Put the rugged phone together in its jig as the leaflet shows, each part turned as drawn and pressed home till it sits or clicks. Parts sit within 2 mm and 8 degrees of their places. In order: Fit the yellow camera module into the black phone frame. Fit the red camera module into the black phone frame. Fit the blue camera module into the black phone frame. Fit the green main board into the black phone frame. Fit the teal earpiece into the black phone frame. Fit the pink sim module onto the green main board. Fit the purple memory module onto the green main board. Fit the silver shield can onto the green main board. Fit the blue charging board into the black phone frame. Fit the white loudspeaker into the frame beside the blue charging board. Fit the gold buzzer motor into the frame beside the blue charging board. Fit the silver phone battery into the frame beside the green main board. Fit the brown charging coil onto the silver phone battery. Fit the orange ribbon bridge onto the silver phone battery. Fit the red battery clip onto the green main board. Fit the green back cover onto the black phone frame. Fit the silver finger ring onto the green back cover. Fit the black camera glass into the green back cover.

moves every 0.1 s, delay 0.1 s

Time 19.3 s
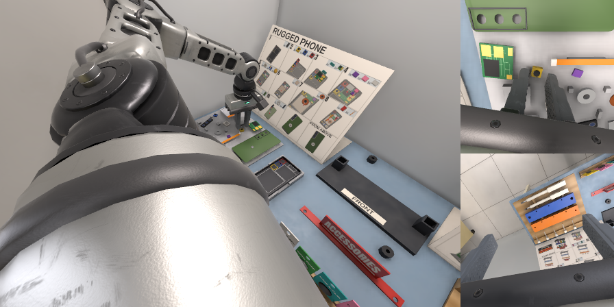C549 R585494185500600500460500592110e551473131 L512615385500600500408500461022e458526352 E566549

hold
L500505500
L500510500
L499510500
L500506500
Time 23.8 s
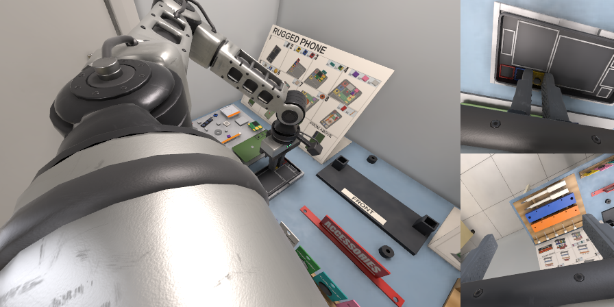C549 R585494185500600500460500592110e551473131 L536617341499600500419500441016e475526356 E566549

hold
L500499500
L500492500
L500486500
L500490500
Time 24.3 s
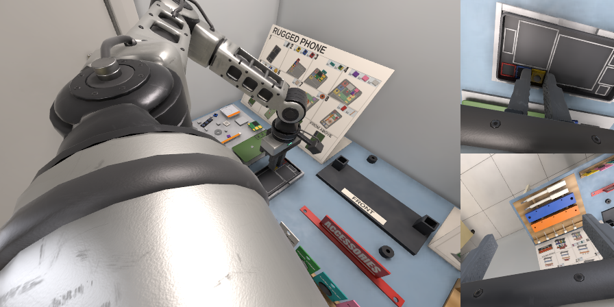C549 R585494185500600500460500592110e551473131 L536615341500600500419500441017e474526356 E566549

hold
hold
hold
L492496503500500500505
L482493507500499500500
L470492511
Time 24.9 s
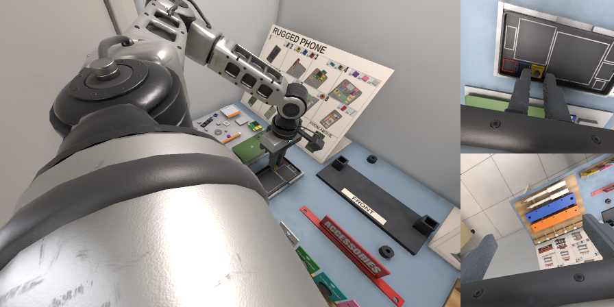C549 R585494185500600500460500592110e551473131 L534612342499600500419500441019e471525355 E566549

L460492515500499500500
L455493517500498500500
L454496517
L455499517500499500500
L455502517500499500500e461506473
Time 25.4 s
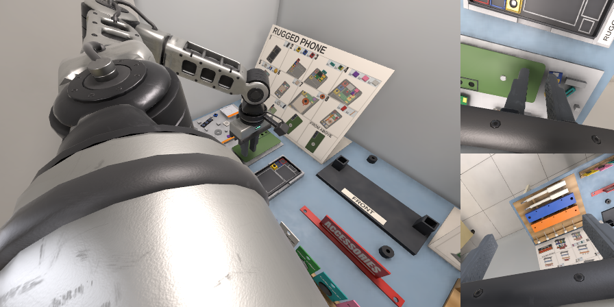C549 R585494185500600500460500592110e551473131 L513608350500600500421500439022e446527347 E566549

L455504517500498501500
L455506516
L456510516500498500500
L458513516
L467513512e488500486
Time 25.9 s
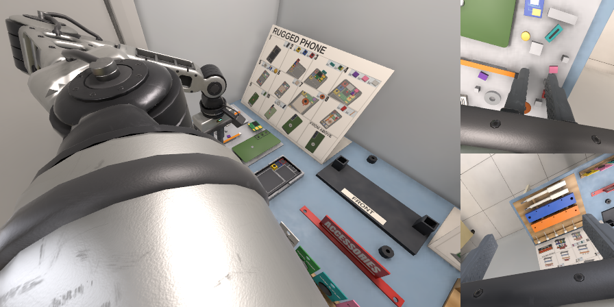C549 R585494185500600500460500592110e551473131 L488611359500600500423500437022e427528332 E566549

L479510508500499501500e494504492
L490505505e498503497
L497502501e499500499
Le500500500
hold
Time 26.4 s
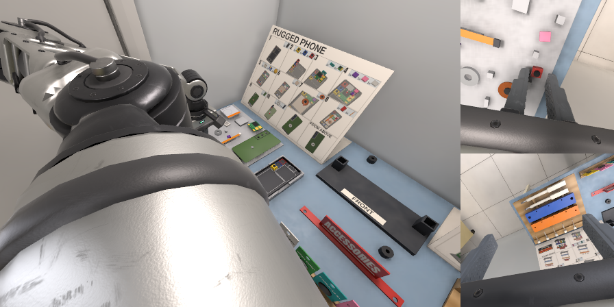C549 R585494185500600500460500592110e551473131 L478616363500600500423500436022e424529328 E566549

hold
L501503501500501500500
L501506501500503500500
L501507500
L500506500
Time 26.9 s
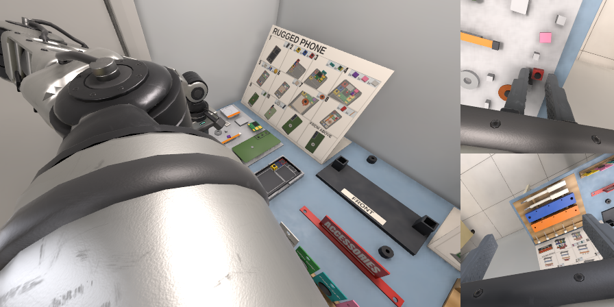C549 R585494185500600500460500592110e551473131 L478618363499600500422499438022e424529329 E566549

L500504500
hold
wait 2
L500500500500500500488
hold
hold
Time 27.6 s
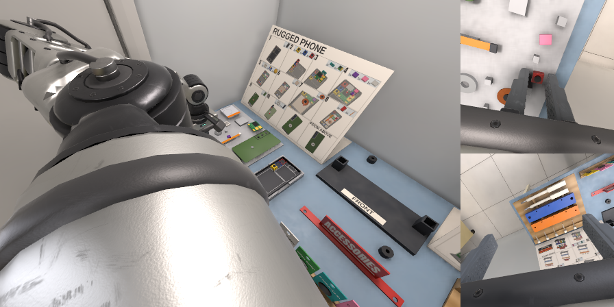C549 R585494185500600500460500592110e551473131 L478619363499600500422500438022e425529330 E566549

hold
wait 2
L500494500
L501487500
L508486497
L519489495
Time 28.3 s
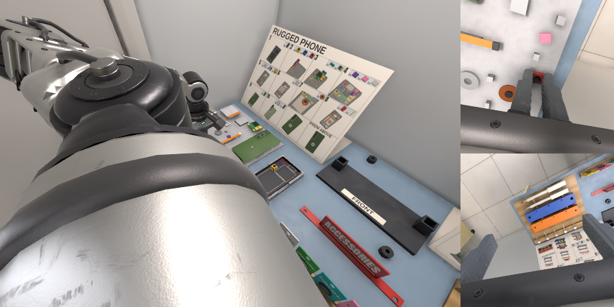C549 R585494185500600500460500592110e551473131 L478616363500600500422500438013e424528329 E566549

L534490493500501500500
L545489490
L550491488e527503526
L550494487500501499500
L550496487
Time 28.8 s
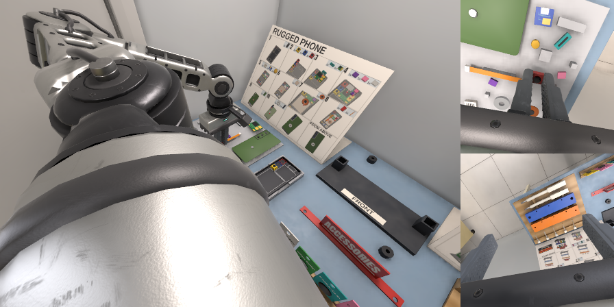C549 R585494185500600500460500592110e551473131 L497610358499600500421500438013e434528338 E566549

L550498487500501500500
L551501488500501500500
L551503488
L550505488500501499500
L548507488
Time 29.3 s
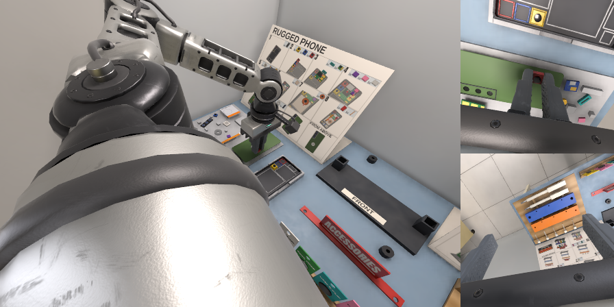C549 R585494185500600500460500592110e551473131 L525610351499600500420500440013e460526353 E566549

L538508491500501500500e544497507
L525507494e531497503
L512503497
L503501499
hold
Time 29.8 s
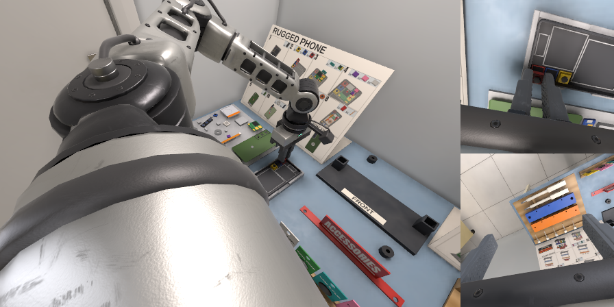C549 R585494185500600500460500592110e551473131 L543613347499600500419500441013e480525356 E566549

hold
L500500500
hold
L500501500
L500504500
L500505500500501500500
L499503500
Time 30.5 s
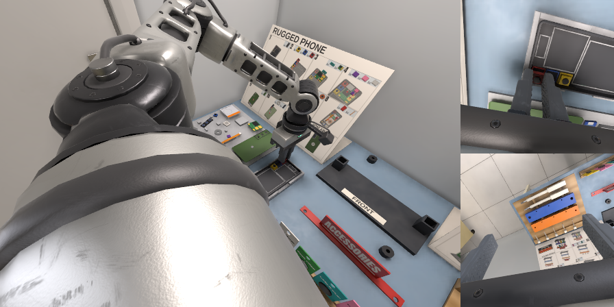C549 R585494185500600500460500592110e551473131 L543614347500600500419500441013e481525356 E566549

L500501500
L500501500
hold
hold
hold
L500500500500500500514
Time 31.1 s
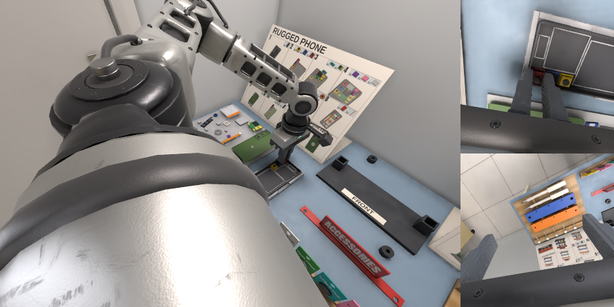C549 R585494185500600500460500592110e551473131 L543615347500600500419500441013e481525356 E566549

L500500500500500500504
hold
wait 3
L500499500
L500498500
L500497500
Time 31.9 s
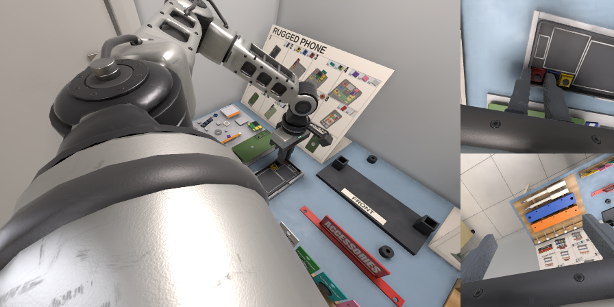C549 R585494185500600500460500592110e551473131 L543615347500600500419500441017e481525356 E566549

hold
hold
hold
L499500498500500500483
L499500497
hold
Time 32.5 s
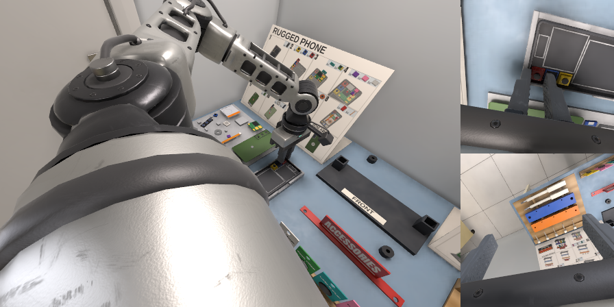C549 R585494185500600500460500592110e551473131 L543614346500600500419500442012e480525356 E566549

L499501500
hold
L500502500
L500503500
L500503500
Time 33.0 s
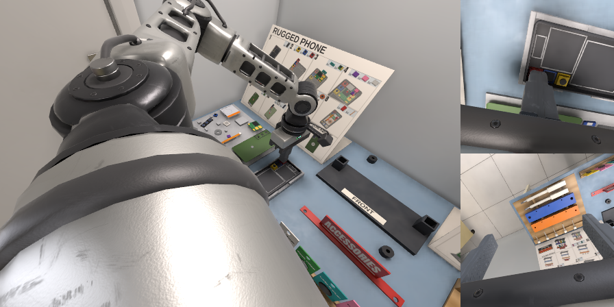C549 R585494185500600500460500592110e551473131 L543615346500600500419500442000e480525356 E566549

L500503500
hold
L500503500
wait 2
L500500500
L500497500
L500494500
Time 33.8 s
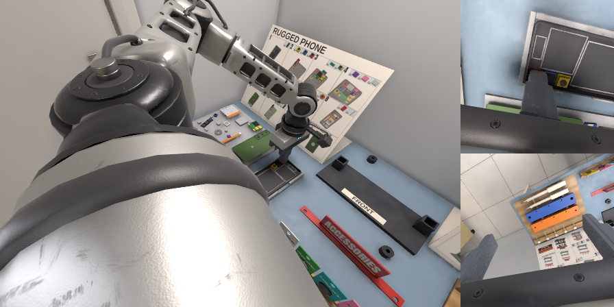C549 R585494185500600500460500592110e551473131 L543615346500600500419500442000e481525356 E566549

L500492500
hold
hold
hold
L494497507500498500519
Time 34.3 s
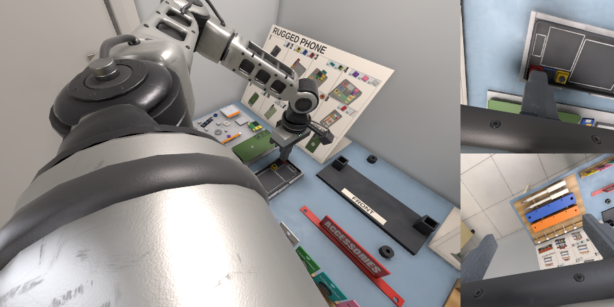C549 R585494185500600500460500592110e551473131 L543613346500600500419500442000e479525356 E566549

L486493516500495500500
L476492527500492500500
L468492535500490500500
L465494539500490500500
L465496540500490500500
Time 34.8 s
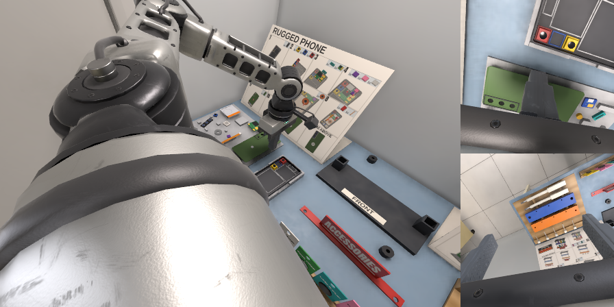C549 R585494185500600500460500592110e551473131 L533610357500600500426500433000e467525355 E566549

L464498539500489500500
L464499539500489500500
L464501540500489500500
L465502540500489500500
L465504539500490500500
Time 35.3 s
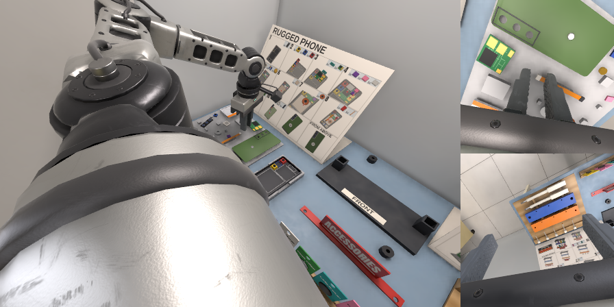C549 R585494185500600500460500592110e551473131 L513609379500600500441500419019e453526350 E566549

L465506539501490501500
L465508539501489501500
L467510537500490500500
L474510529500492500500
L483509520501494500500
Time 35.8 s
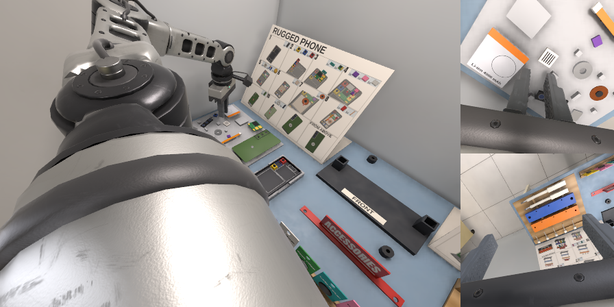C549 R585494185500600500460500592110e551473131 L494612401500600499459500409019e453526350 E566549

L492505510
hold
L500500500
hold
L500501500
L500506501500499500500
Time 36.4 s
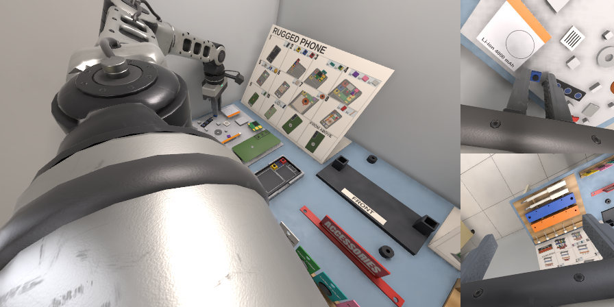C549 R585494185500600500460500592110e551473131 L489615406500600500463500407019e455527351 E566549

L500510501500498501500
L500509500
L500506500
L500504500
L500502500
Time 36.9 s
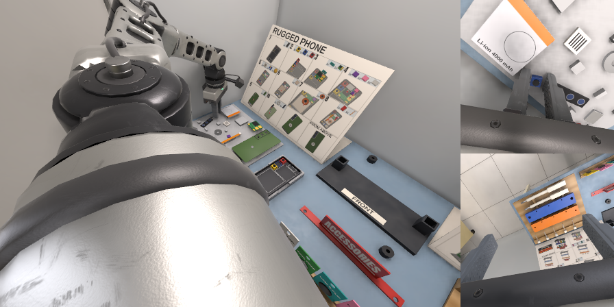C549 R585494185500600500460500592110e551473131 L489618406499600500465500406019e458527352 E566549

hold
hold
L500500500500500499491
hold
L500500500500500500500
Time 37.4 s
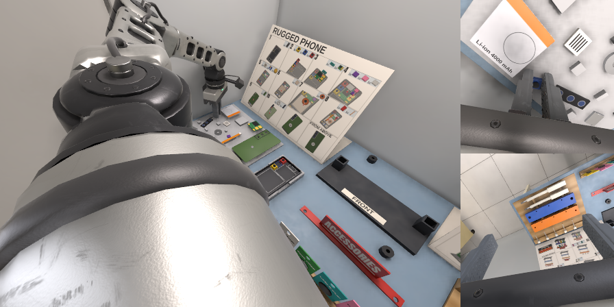C549 R585494185500600500460500592110e551473131 L489619406500600500465500406013e458527352 E566549

hold
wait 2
L500494500
L501487499
L505487493500502500500
L511491486500504500500
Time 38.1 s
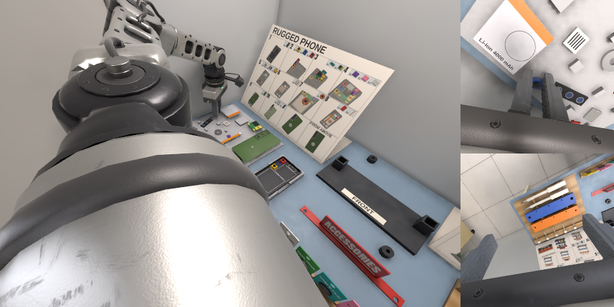C549 R585494185500600500460500592110e551473131 L489616406500600500465500406013e456527352 E566549

L520491476500506500500
L526490468499508500500
L529492464499510500500
L529494463500510500500
L529496463500509500500
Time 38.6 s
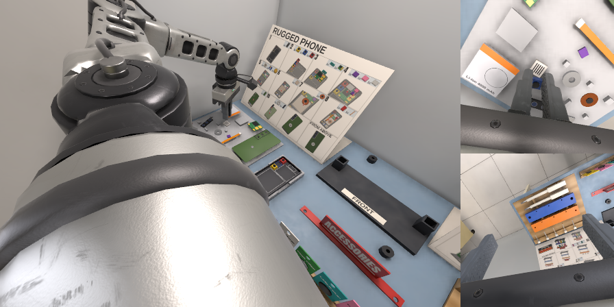C549 R585494185500600500460500592110e551473131 L500611392500600500453500412013e451526349 E566549

L529497463499509500500
L530498463499510500500
L530499463500510500500
L530500464500509500500
L530501464499509500500
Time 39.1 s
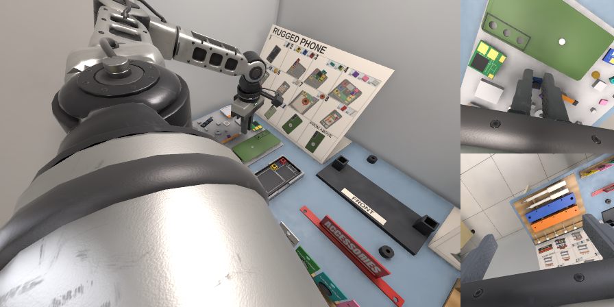C549 R585494185500600500460500592110e551473131 L517609372500600501437500422013e454526351 E566549

L530503463499510500500
L529504463500510500500e526500508
L529505464500509500500e530499508
L528506465500509499500e532500506
L522507473500508499500
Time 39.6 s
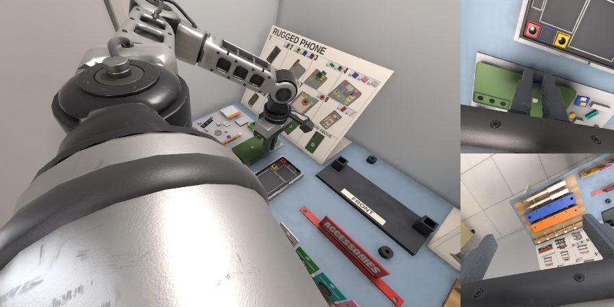C549 R585495185500600500460500592110e551473131 L533612351499600500424500435013e468527355 E566549

L515506481499505500500
L508503491
hold
L500500500
hold
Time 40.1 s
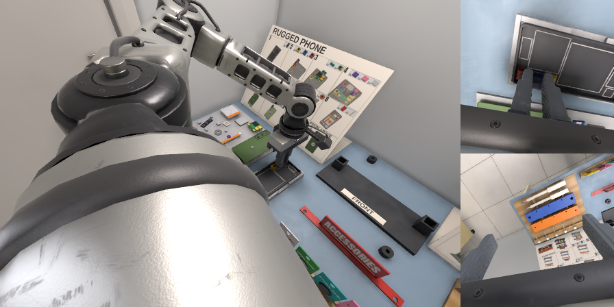C549 R585494185500600500460500592110e551473131 L540614343500600500419500441013e477527356 E566549

L500501500
L500503500
L500505500
L500504500
hold
L500501500
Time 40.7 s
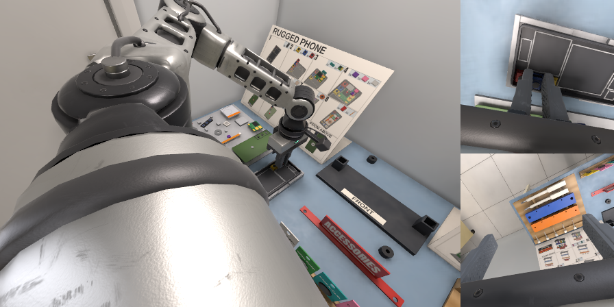C549 R585494185500600500460500592110e551473131 L540615342500600500419500441013e478528356 E566549

hold
hold
hold
L500500500501500500515
L500500500501500500504
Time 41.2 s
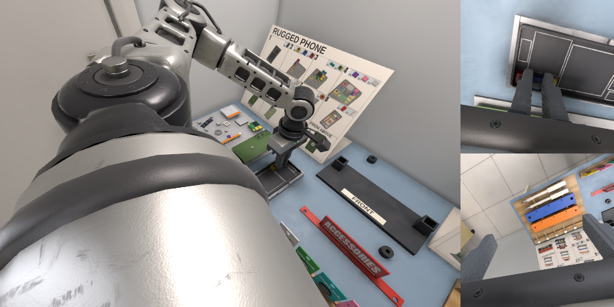C549 R585494185500600500460500592110e551473131 L540616342500600500419500441014e478528356 E566549

hold
hold
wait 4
L500499500
L500497500
L500497500
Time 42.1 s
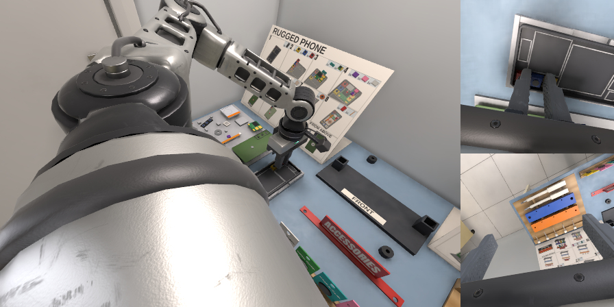C549 R585494185500600500460500592110e551473131 L540615342500600501419500441017e478528356 E566549

hold
hold
L498500503500500500483
L496500505
L497501503
L500502501
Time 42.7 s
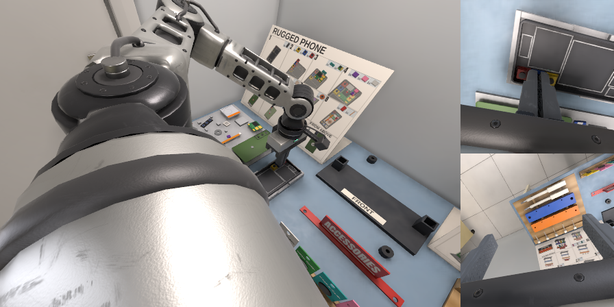C549 R585494185500600500460500592110e551473131 L539615344500600501419500441000e476528356 E566549

L500503500
L500503500
L500503500
hold
L500503500
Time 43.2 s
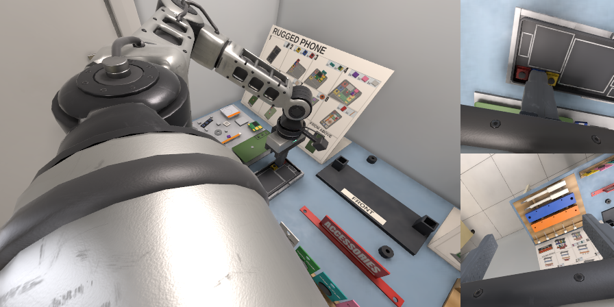C549 R585494185500600500460500592110e551473131 L539616344500600501419500441000e477528356 E566549

L500502500
L500500500
L500497500
L500494500
L500492500
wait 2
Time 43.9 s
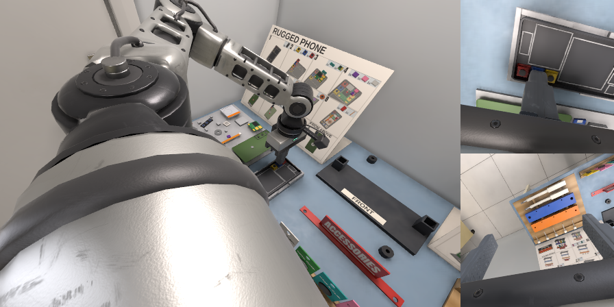C549 R585494185500600500460500592110e551473131 L539613344500600501419500441000e476527356 E566549

hold
hold
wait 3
L497496508500501500540
L494493517500502500540
L491491528499502500532
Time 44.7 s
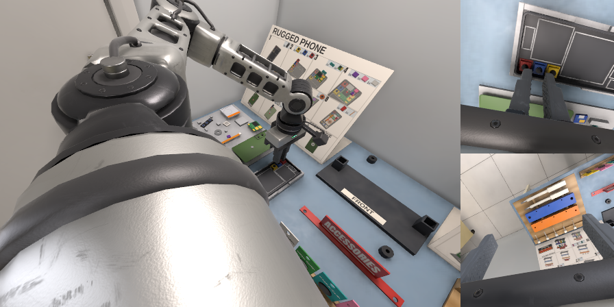C549 R585494185500600500460500592110e551473131 L538612346500600501419500442031e474527356 E566549

L488491538499503500500
L487494543500503499500
L486498543500503500500
L486502543500503500500
L486505543501503500500
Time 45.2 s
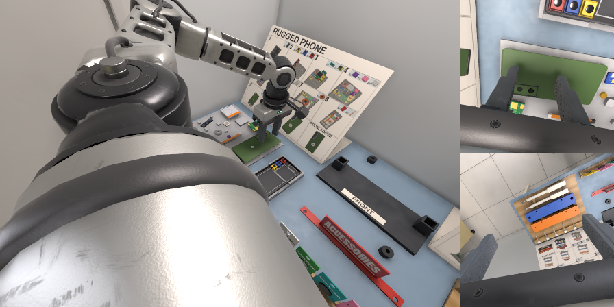C549 R585494185500600500460500592110e551473131 L532609368500600499416500446048e467526354 E566549

L486509542501504500500
L488511539500504500500
L491512530e511500503
L495511520501501500500
L497506510501501500500
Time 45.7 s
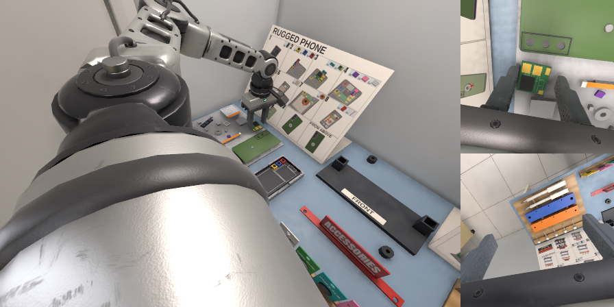C549 R585494185500600500460500592110e551473131 L525615388500600499413500451048e469527355 E566549

hold
L500500500
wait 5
L501499500
hold
L500500500
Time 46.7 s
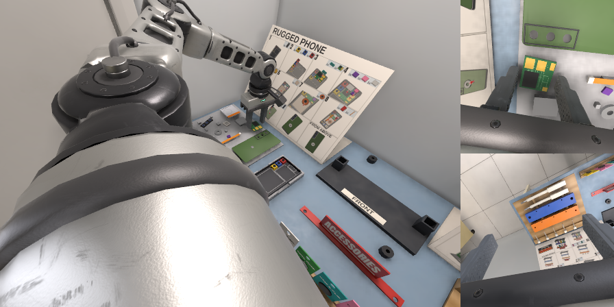C549 R585494185500600500460500592110e551473131 L525616389500600500413500451048e471527355 E566549

hold
L500502500
L500503500
L500504500
L500505500
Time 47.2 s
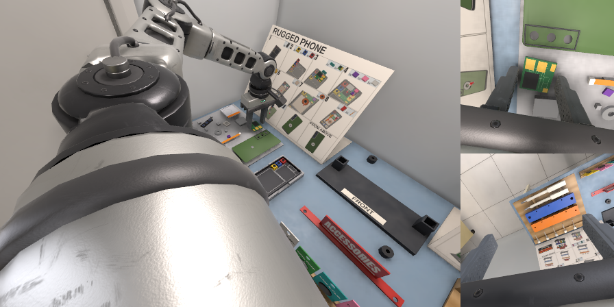C549 R585494185500600500460500592110e551473131 L525616389500600500413500451048e471528355 E566549

L500505500
hold
L500501500
hold
hold
L500500500500500500489
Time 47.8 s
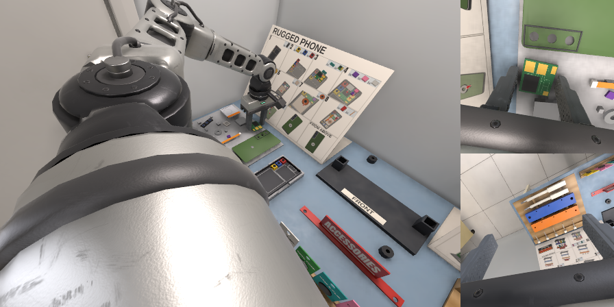C549 R585494185500600500460500592110e551473131 L525618389500600500413500451048e472528355 E566549

hold
hold
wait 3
L500494500
L500487498
L503486491
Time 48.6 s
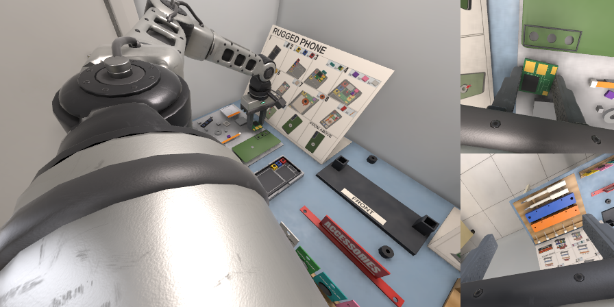C549 R585494185500600500460500592110e551473131 L525617389500600500413500451039e471528355 E566549

L506489481500499500500
L511491467500498500500
L515491456500497500500
L517492451500496500500
L517496450500497500500
